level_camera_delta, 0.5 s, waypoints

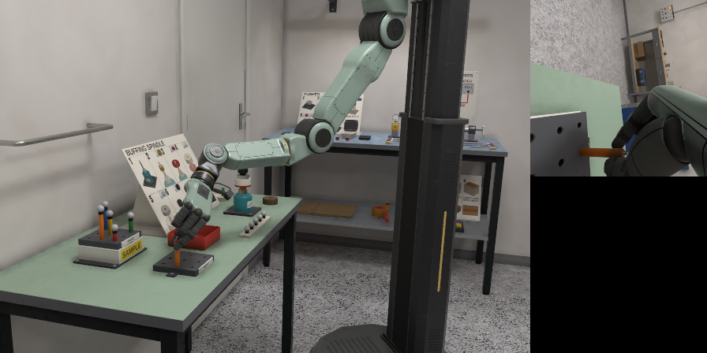R -216 444 1290, -56 79 -24, 32 -5 -94, 3, tips 20 42 148, 21 73 150, 8 54 78, -14 51 69. Base. Camera 523, 0 21 98, 100 -2 0

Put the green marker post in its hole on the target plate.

R500500500500501500506t500495500i499502500m500500507r500498510 B500500500
